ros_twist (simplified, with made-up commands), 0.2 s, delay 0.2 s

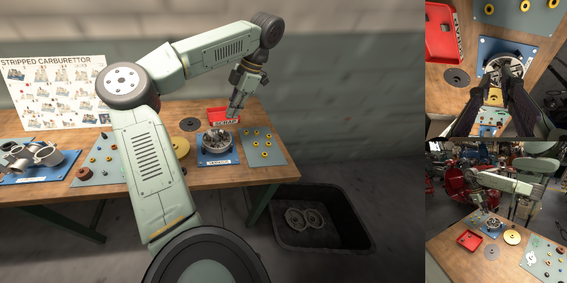R 688 -116 158, -4 28 -96, -98 -19 -1, 18. Base. Head -5 46. Camera 236 -7 483, 69 -6 -72, -9 -100 0

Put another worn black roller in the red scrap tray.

twist: {linear: {x: -0.020, y: 0.040, z: -0.143}, angular: {x: 0.02, y: 0.01, z: -0.08}}
gripper: {position: 0.018}
cmd_vel: {linear: {x: 0.000, y: 0.000}, angular: {z: 0.00}}
head: {pan: 0.00, tilt: 0.00}
